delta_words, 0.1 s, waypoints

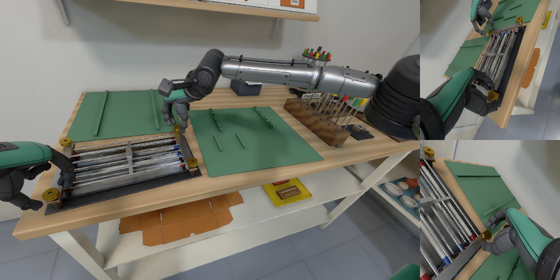R -69 311 440, 1 100 0, -72 1 70, 37, tips 15 21 125, 24 73 125, 7 73 126, -10 40 66, -21 39 59. L -268 312 193, -1 100 0, -35 0 -94, 36, tips 15 -21 124, 23 -72 126, 6 -72 125, -10 -40 66, -21 -40 59. Base. Head -22 25. Camera 1186, 6 63 77, 99 -10 0

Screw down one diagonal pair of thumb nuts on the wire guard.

R down 1 ccw 10 close 6t500504500i500499500m500497499r500500500l500500500 L right 0 ccw 10 close 4t500498500i500502500m500502500r500501500l500500500 B500500499 E501500
